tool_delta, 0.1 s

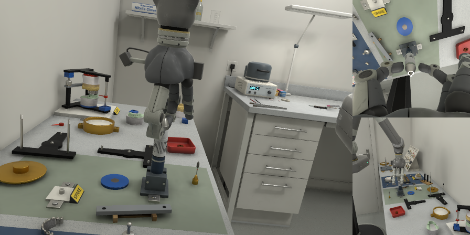R -4 187 569, 1 100 6, 26 -6 96, 33, tips 0 -29 157, 30 118 162, 0 27 160, -30 119 162. Camera 1181, 4 26 96, 99 -13 0

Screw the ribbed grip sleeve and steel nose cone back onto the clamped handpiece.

R501499500501502447499t500500500i500506495m500500500r500504497
